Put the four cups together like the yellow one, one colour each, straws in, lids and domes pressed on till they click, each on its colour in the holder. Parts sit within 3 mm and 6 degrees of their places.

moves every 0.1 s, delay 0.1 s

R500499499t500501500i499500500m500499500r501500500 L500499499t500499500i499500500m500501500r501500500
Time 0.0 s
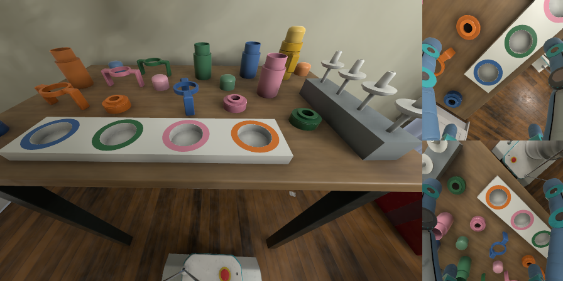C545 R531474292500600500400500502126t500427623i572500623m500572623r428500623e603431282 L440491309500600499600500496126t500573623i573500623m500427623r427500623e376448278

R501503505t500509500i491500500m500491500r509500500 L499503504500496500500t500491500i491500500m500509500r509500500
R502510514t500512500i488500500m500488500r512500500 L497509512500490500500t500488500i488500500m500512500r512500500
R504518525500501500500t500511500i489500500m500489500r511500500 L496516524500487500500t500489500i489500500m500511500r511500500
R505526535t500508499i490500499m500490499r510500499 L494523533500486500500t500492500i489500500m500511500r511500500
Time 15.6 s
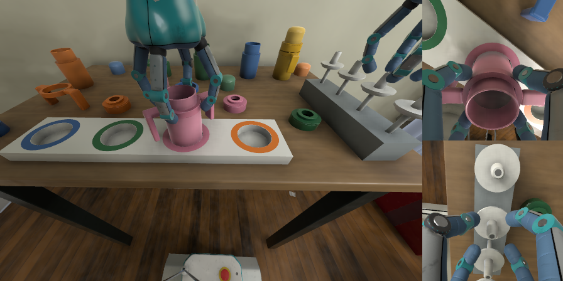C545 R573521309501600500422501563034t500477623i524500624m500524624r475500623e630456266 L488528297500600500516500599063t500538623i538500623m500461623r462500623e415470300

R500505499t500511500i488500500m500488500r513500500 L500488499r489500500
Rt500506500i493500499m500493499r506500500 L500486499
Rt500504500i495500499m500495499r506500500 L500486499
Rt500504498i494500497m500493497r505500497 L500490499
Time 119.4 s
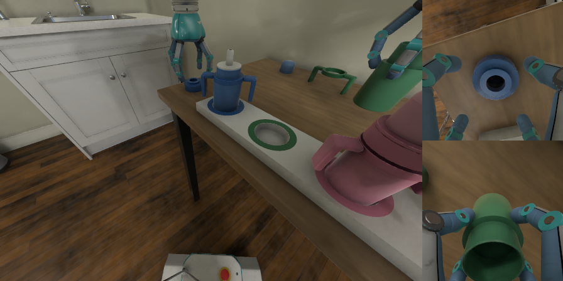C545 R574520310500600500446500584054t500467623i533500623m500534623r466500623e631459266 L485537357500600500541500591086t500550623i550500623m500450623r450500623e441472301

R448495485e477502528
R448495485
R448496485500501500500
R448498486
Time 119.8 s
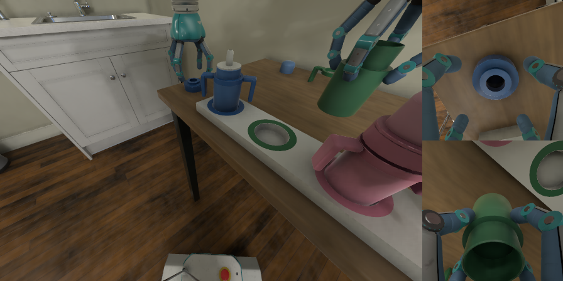C545 R550518304500600499447500585054t500467623i533500623m500534623r466500623e619461279 L485537357500600500541500591086t500550623i550500623m500450623r450500623e441472301

R449500486
R454503487
R462507489
R476511493500501500500
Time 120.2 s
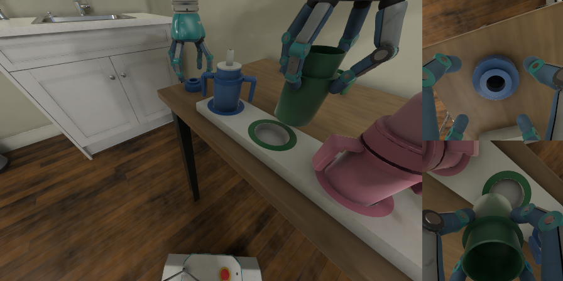C545 R530520299500600499447500585054t500467623i533500623m500534623r466500623e603464290 L485537357500600500541500591086t500550623i550500623m500450623r450500623e441472301

R490514496
R497509498
hold
hold
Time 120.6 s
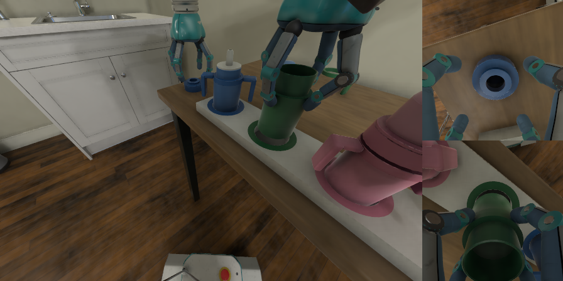C545 R527525298500600499448501585054t500467623i533500623m500534623r466500623e600466291 L485537356500600500541500591086t500550623i550500623m500450623r450500623e441472301

hold
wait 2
R500502499
R499505499
R499507499
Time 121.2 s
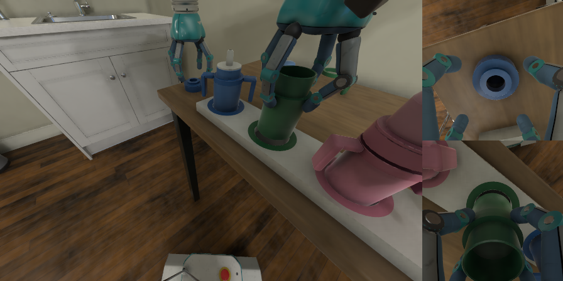C545 R527526298500600499448501585054t500467623i533500623m500534623r466500623e600467291 L485537357500600500541500591086t500550623i550500623m500450623r450500623e441472301

R500508500
R500509500
R500509499
R500507499
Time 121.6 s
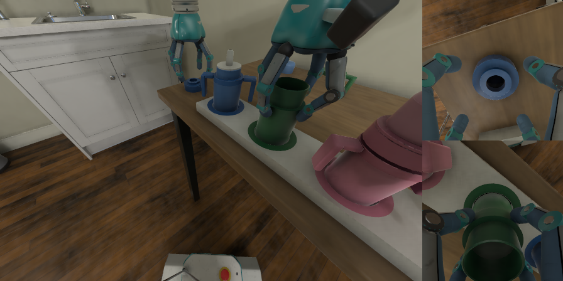C545 R527530298500600499448501585054t500467623i533500623m500534623r466500623e599470291 L485537357500600500541500591086t500550623i550500623m500450623r450500623e441472301

R500504499
hold
hold
Rt500507499i490500498m500490498r510500498 L501502500t500494500i494500500m500505500r505500500
R500499499t500500501i499500500m500499500r501500500 L502506501
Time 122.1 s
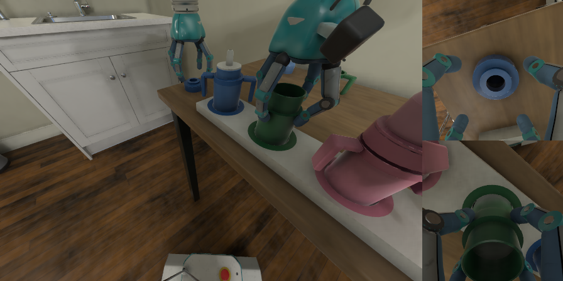C545 R527531298500600499448500585054t500467623i533500623m500534623r466500623e599471291 L485537357500600500541500591086t500550623i550500623m500450623r450500623e441472300

Rt500498500i501500500m500501500r499500500 L502509501m500505500r505500500
R500498499t500498500i503500500m500503500r497500500 L501512500t500495500i495500500m500505500r505500500
Rt500497499i503500500m500503500r497500500 L500512500t500495500i495500500m500505500r505500500
R500495499t500492500i509500500m500508500r492500500 L500511500i495500500m500505500r505500500
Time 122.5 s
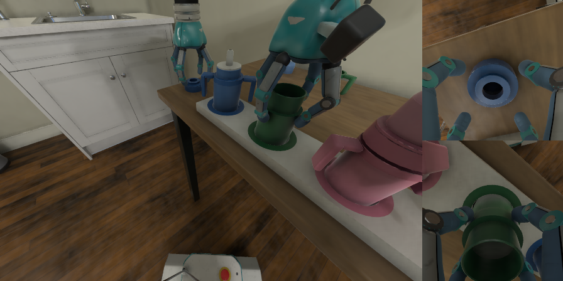C545 R527531298500600499448501585059t500464623i536500623m500537623r463500623e599471291 L486542357500600499541501591073t500543623i544500623m500456623r456500623e444476299

R500485499t500487500i514500500m500513500r487500500 L501508499t500496500i495500500m500505500r505500500
R500475499t500488500 L500505499t500496500i495500500m500505500r505500500
R499469499 Lt500496500i495500500m500505500r505500500
R500469499e501480500 Lt500496500i495500500m500505500r505500500
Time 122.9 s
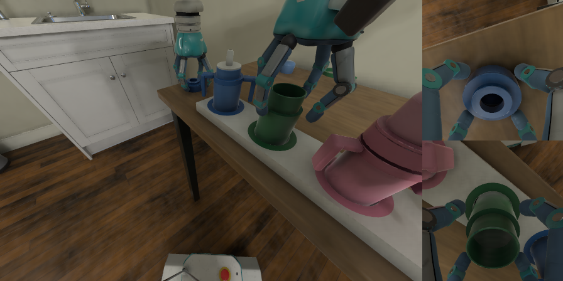C545 R527524298500600499448500585083t500452623i548500623m500548623r452500623e600465291 L486546357500600500541500591063t500538623i538500623m500461623r461500623e446477299

R500479499 Lt500496500i496500500m500505500r505500500
Lt500496500i496500500m500505500r505500500
Lt500501500i500500501m500501500r501500500
Lt500491498i485500496m500515496r515500496
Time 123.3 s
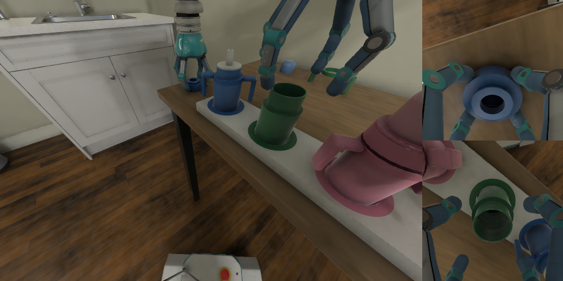C545 R527517298500600499448501585087t500450623i550500623m500550623r450500623e600462291 L486546357500600500541500591056t500534623i535500623m500465623r465500623e446477299

Lt500480493i471500488m500529488r529500488
Lt500472488i462500480m500538480r538500480
R503497502500499500500 Li463500481m500537481r537500481
R509493508500497500500 Lm500536482
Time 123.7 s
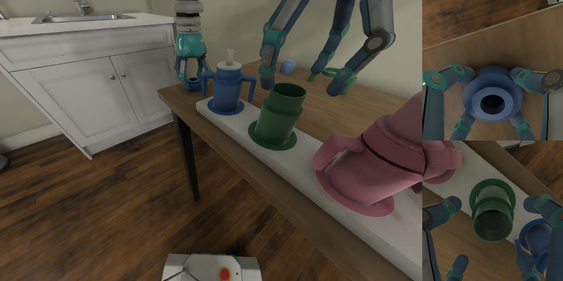C545 R528517298500600499447501585087t500450623i550500623m500550623r450500623e600462291 L486546357500600500541500591052t500533622i533500622m500467622r467500622e446477299

R518493516500494500500 L500495499i464500482
R528497525500491500500 L500488499
R535501532500489500500 L501477498
R537504535501488501500 L502465495500501500500
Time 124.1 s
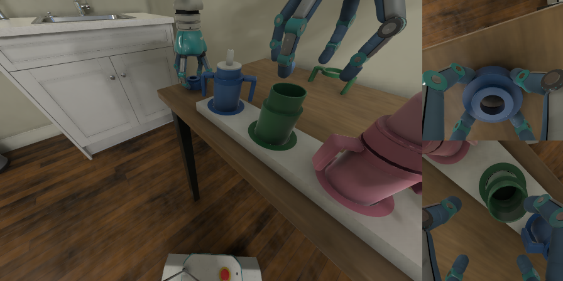C545 R537516307500600499439501579087t500450623i550500623m500550623r450500623e608461287 L486543357500600500541500591052t500533622i533500622m500467622r467500622e444474300

R537506535501488501500 L506458490500504500500
R537507535500488500500 L510456482500508500500
R537508535500487500500 L515457475500510500500
R537509535501487500500 L518460471500511500500
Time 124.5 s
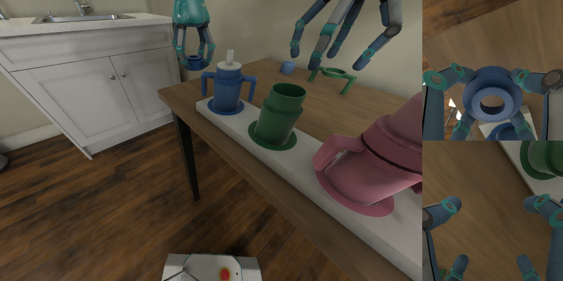C545 R553519323499600499426500567087t500450623i550500623m500550623r450500623e614463283 L489525352500600500549500587052t500533622i533500622m500467622r467500622e437464301

R537509535501488500500e504503497 L521465467500511500500
R537509534501488500500e501502499 L522470464499511500500
R537509535501487500500 L523476462499511500500
R536510535501487500500 L525483461500511500500
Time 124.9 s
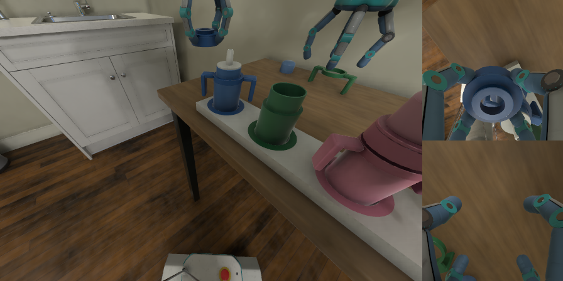C545 R570524339499600499414500552087t500450623i550500623m500550623r450500623e615465282 L499511337500600500563500578052t500533622i533500622m500467622r467500622e436456301

R536510534501488500500 L522495465500511500500e507501500
R536510534501488500500 L516507474500511500500
R531509529501488500500 L510516484499510500500
R523506522501488500500 L505519492499507500500
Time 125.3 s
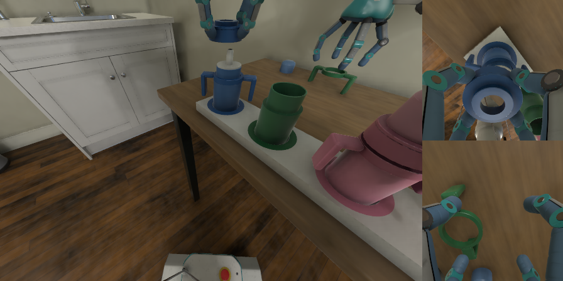C545 R586529354499600499406499535087t500450623i550500623m500550623r450500623e608469286 L507511324500600500575500566052t500533622i533500622m500467622r467500622e439457301

R514502513501490499500 L501516497500503500500
R505499505
hold
hold
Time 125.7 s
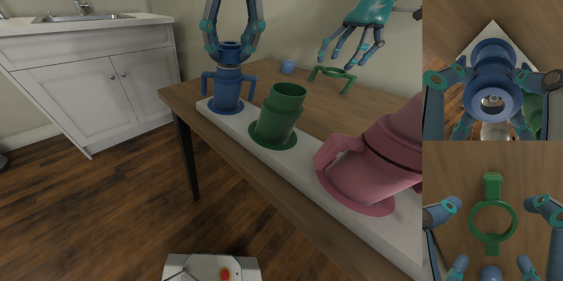C545 R591531359500600499403500524087t500450623i550500623m500550623r450500623e605470288 L508516323500600500578500563052t500533622i533500622m500467622r467500622e439460301

L501502498505500499500
L501505496510500499500
L500505496508500499500
L500503499
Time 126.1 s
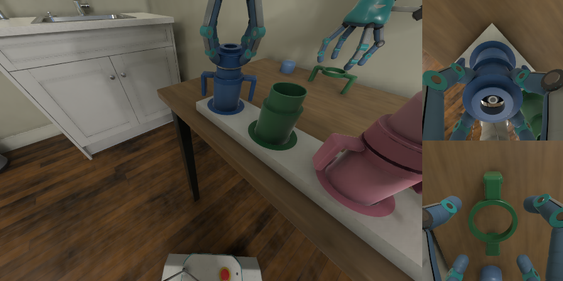C545 R591531359500600500403500524087t500450623i550500623m500550623r450500623e605470288 L508518322500600509578494562052t500533622i533500622m500467622r467500622e437459301

L500502501501500500500
L500501502
L500499501499500500500
L500499501497500500500
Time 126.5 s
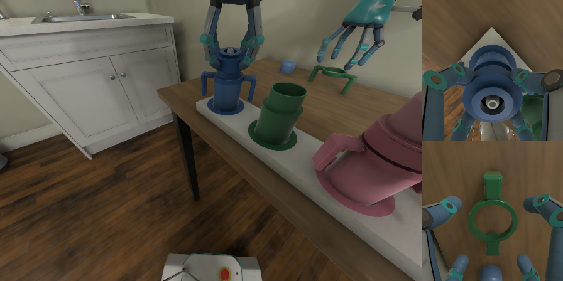C545 R591531359500600500403500524087t500450623i550500623m500550623r450500623e605470288 L508519323501599510578493562052t500533622i533500622m500467622r467500622e437460301

L501500501494500501500
L501501500491500501500
hold
L499499499498500500500
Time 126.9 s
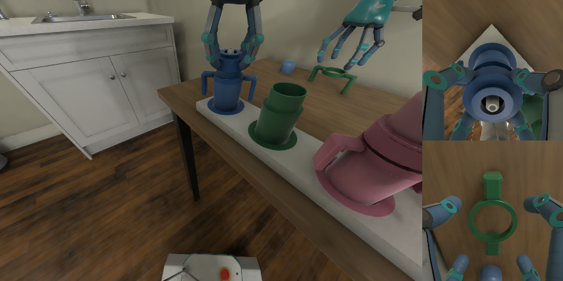C545 R591531359500600500403500524087t500450623i550500623m500550623r450500623e605470288 L508520323500600500578500563052t500533622i533500622m500467622r467500622e440462301

hold
hold
L500502499
L500506498
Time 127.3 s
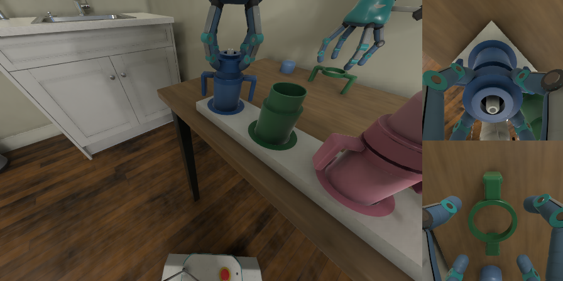C545 R591531359500600500403500524087t500450623i550500623m500550623r450500623e605470288 L508520323500600499578500563052t500533622i533500622m500467622r467500622e439462301

L500508498
L500508499
L500508499
L500511499
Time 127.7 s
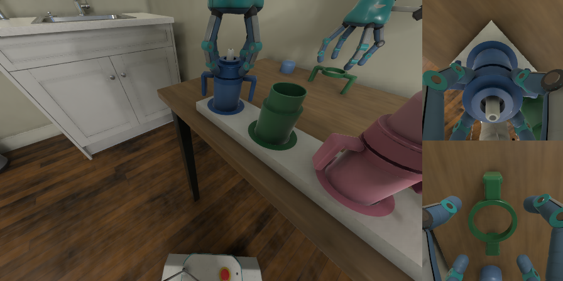C545 R591531359500600500403500524087t500450623i550500623m500550623r450500623e605470289 L508523323500600500578500563052t500532622i533500622m500467622r467500622e440464301

hold
hold
L499505499
L499500499
L500497499
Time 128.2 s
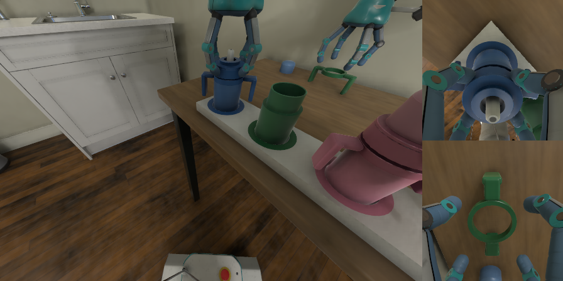C545 R591531359500600500403500524087t500450623i550500623m500550623r450500623e605470289 L508523323500600500578500563052t500532622i533500622m500467622r467500622e440463301

L500494499
L500494499
hold
L500497499
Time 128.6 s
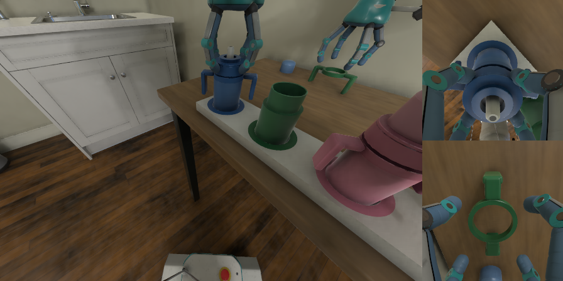C545 R591531359500600500403500524087t500450623i550500623m500550623r450500623e605470288 L508522323500600500578500563052t500532622i533500622m500467622r467500622e440463301

hold
hold
hold
R500502499t500506500i495500500m500495500r505500500 L500501499t500487496i480500494m500520494r520500494
R501505498 L500503499t500501500i499500500m500501500r501500500
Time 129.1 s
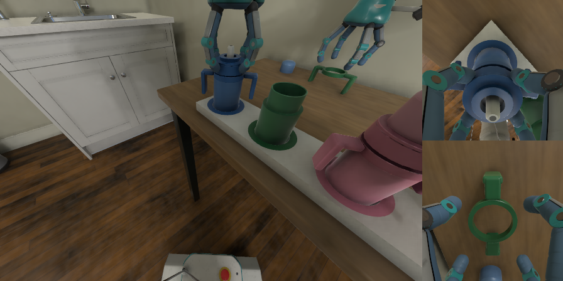C545 R591531359500600500403500524087t500450623i550500623m500550623r450500623e605470288 L508521323500600500578500563052t500532622i533500622m500467622r467500622e440463301

R501507498i495500500m500495500r505500500 L500502499t500501500i501500500m500499500r499500500
R500508499t500505500i495500500m500495500r505500500 Lt500502500i502500500m500498500r498500500
R500509499t500505500i495500500m500495500r505500500 Lt500503500i503500500m500497500r497500500
R500509499i495500500m500495500r505500500 L500497500t500508500i508500500m500492500r492500500
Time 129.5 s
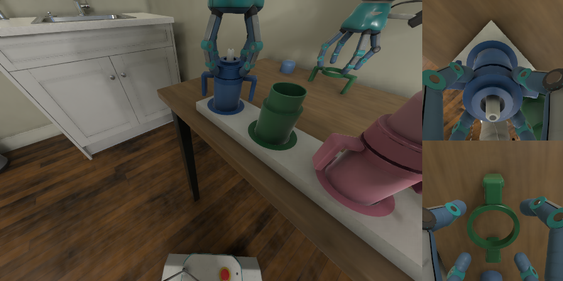C545 R591535359500600500403500524074t500457623i544500623m500544623r456500623e604472288 L508523323500600500578500563058t500535622i535500623m500464623r464500623e440463301

R500506499t500505500i495500500m500495500r505500500 L500490499t500510500i510500500m500490500r490500500
R500503499t500505500i495500500m500495500r505500500 L500484499m500492500r492500500
Ri495500500m500495500r505500500 L499481499
Rt500505500i495500500m500495500r505500500 L500481499
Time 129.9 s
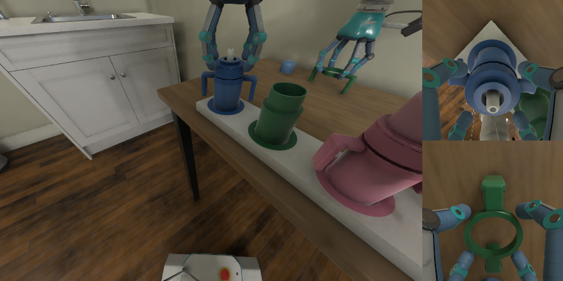C545 R591538359500600500403500524062t500463623i539500623m500539623r461500623e604473288 L508518323500600500578500563076t500545622i544500623m500456623r456500623e439460301

Rt500505500i495500500m500495500r505500500 L500487499
Rt500499500i498500500m500501500r501500500
Rt500505499i492500498m500492498r508500498
Rt500510497i485500496m500484496r516500496
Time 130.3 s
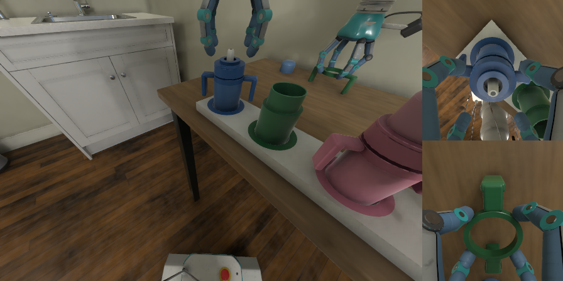C545 R591538359500600500403500524060t500464623i536500623m500538623r463500623e604473288 L508514323500600500578500563077t500545622i545500623m500455623r455500623e439459301

R500498499t500515495i479500493m500478493r522500493 L500498499
R500492499t500514496 L498491501
R498483498i480500494r520500494 L494485505
R491475491500498500500e510484496 L486485513
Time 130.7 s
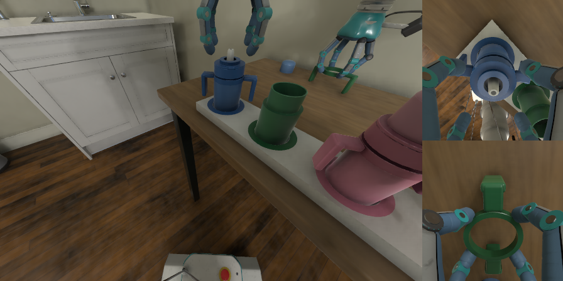C545 R591536359500600500403500524057t500466623i535500623m500536623r465500623e605472288 L508512324500600500578500563077t500546622i545500623m500455623r455500623e439457301

R484470483500495500500m500479494 L478490521
R477470476500492500500 L472497528
R470473471500489500500 L469504531
R467476468500488500500 L468508531
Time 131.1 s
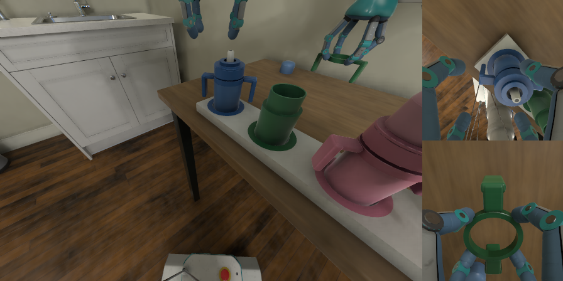C545 R583525351500600500401500515057t500466623i535500623m500536623r465500623e613465284 L497510334500600499578500563077t500546622i545500623m500455623r455500623e432457301

R466479467499488500500 L471509529
R465481465499489500500 L478508522
R465483465500489501500 L485505514
R465485465500488501500e501490499 L492501506
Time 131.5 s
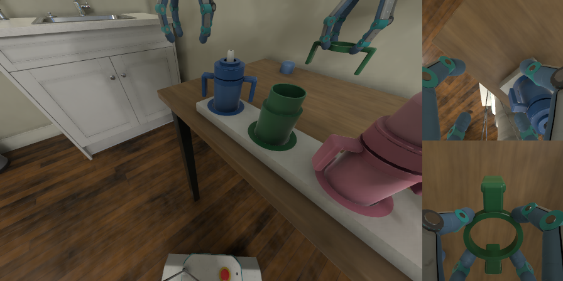C545 R568516337500600500400500498057t500466623i535500623m500536623r465500623e616461281 L486514346500600499578501563077t500546622i545500623m500455623r455500623e429459301

R464487465499488500500 L498499501
R463489465499489500500
R464490465500489500500
R464492464500489500500 L500499499
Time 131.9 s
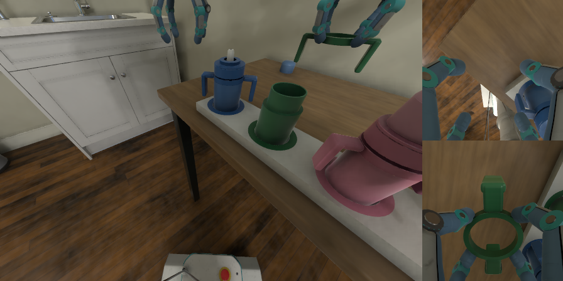C545 R552511321500600500402500480057t500466623i535500623m500536623r465500623e613458283 L485514347500600500578500563077t500546622i545500623m500455623r455500623e429459302

R463495464500489500500 L500499499
R463499465499488500500
R465502466499488500500
R470508471500489500500
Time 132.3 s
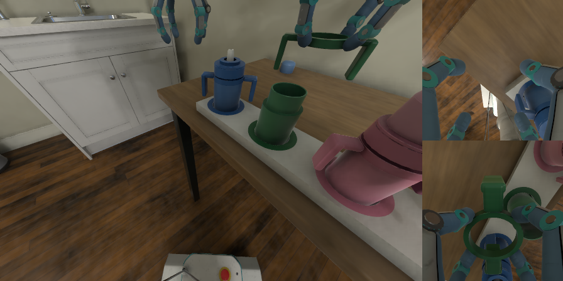C545 R536509306500600500407500463057t500466623i535500623m500536623r465500623e605458288 L485514347500600500578500563077t500546622i545500623m500455623r455500623e429459302

R477514478500490500500
R487518487500492501500
R495518495500495501500
R499510498i481501495r520501494
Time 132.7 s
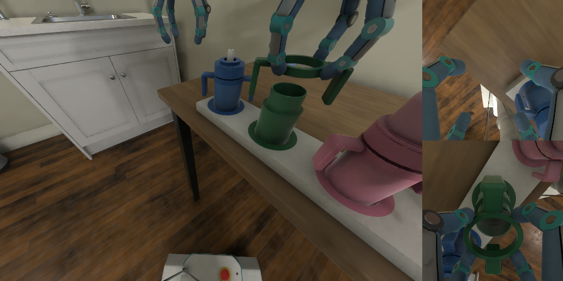C545 R527516298500600500413500451057t500466623i535500623m500536623r465500623e600463291 L485514347500600500578500563077t500546622i545500623m500455623r455500623e429459302

R500502499i481501495r520501494
Ri481501494r520501493
Ri480501494r520501494
Ri480501494r520501494
Ri480501494r520501494
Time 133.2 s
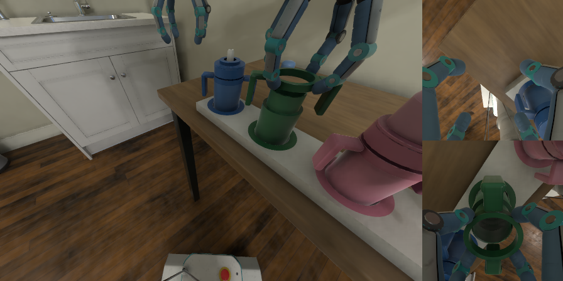C545 R527518298499600500414499450057t500466623i535500623m500536623r465500623e600463291 L485514347500600500578500563077t500546622i545500623m500455623r455500623e429459302

R499500499499500497500i480502494r520501494
R498503500498500492500i480502494r520502494
R497504501498500491500i480502494r520502494
R499504500499500494500i480502494r520502494
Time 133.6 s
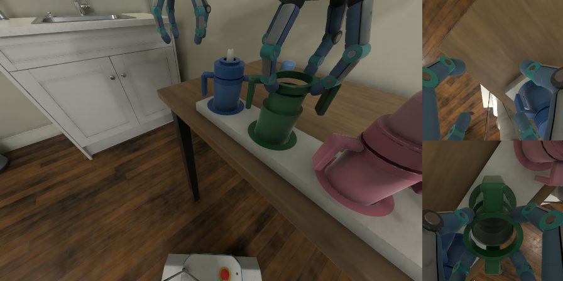C545 R527520298508600497414506450057t500466623i535500623m500536623r465500623e595463293 L485514347500600500578500563077t500546622i545500623m500455623r455500623e429459302

R501502499i480502494r520502494
R502501499i480502494r520502494
R502500499i480502494r520502494
R502500498500500501500i480502494r520502494
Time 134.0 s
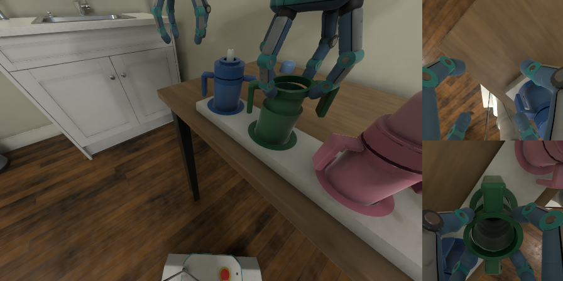C545 R527521298510599497414507450057t500466623i535500623m500536623r465500623e594463293 L485514347500600500578500563077t500546622i545500623m500455623r455500623e429459302

R502500498501500505500i480502494r520502494
R502501499503500509500i480502494r520502494
R501501499503500508500i480502494r520502494e514502494
R500499499501500504500i480502494r520502494
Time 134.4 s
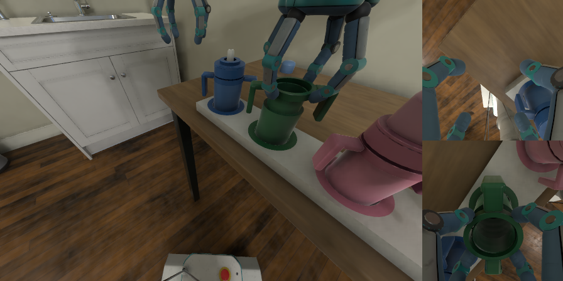C545 R528522298500600500414500450057t500466623i535500623m500536623r465500623e600465291 L485514347500600500578500563077t500546622i545500623m500455623r455500623e429460302

Ri480502494r520502494
Ri480502494r520502494
Ri480502494r520502494
Ri480502494r520502494
R500499499i480502494r520502494
R499504499i480502494r520502494
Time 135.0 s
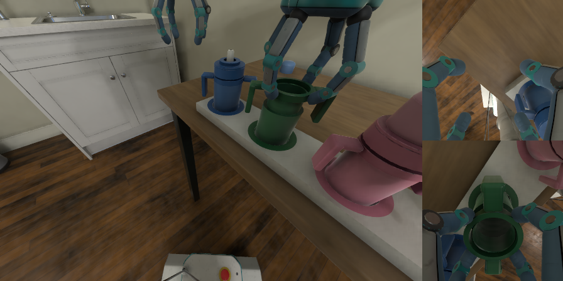C545 R528522298500600500413500450057t500466623i535500623m500536623r465500623e600465291 L485515347500600500578500563077t500546622i545500623m500455623r455500623e429460302

R499509499i480502494r520502494
R499510499i480503494r520502494
R500509499i480503494r520503494
R500507500i480503494r520503494
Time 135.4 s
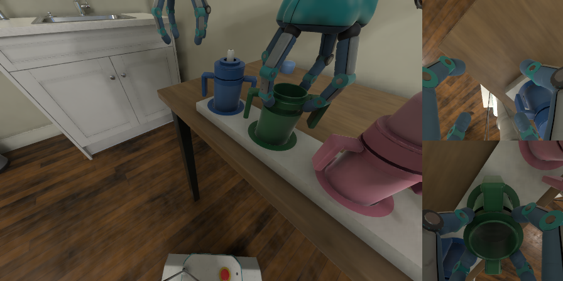C545 R527526298500600500414500450057t500466623i535500623m500536623r465500623e600467291 L485515347500600500578500563077t500546622i545500623m500455623r455500623e429460302

Ri480503494r520503494
R500500499i480503494r520503494
R500500499i480503494r520503494
Ri480503494r520503494
Ri480503494r520503494
Rt500510497i485502496m500484496r515502496 L500497499
